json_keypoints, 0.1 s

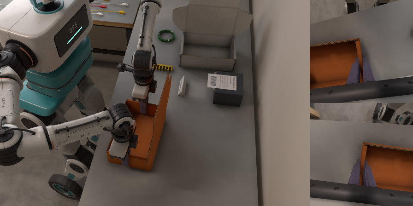R 463 -269 36, 0 0 -100, -14 99 0, 9. L 431 -41 42, -1 -1 -100, -15 99 0, 9. Base. Camera 760 -733 1040, -24 58 -78, 92 38 0
{"right": {"points": [462.6, -269.2, 156.3, 464.7, -283.7, 36.3, 460.6, -255.2, 36.3]}, "left": {"points": [431.9, -40.7, 161.9, 429.1, -27.1, 41.9, 433.4, -55.5, 42.0]}, "base": [0.0, 0.0, 0.000]}

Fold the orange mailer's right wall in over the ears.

{"right": {"points": [446.1, -236.2, 162.0, 446.1, -246.6, 42.1, 445.2, -226.6, 42.0]}, "left": {"points": [437.5, -6.4, 166.8, 436.8, 3.3, 46.8, 438.0, -16.7, 46.9]}, "base": [-0.1, 0.0, 0.000]}
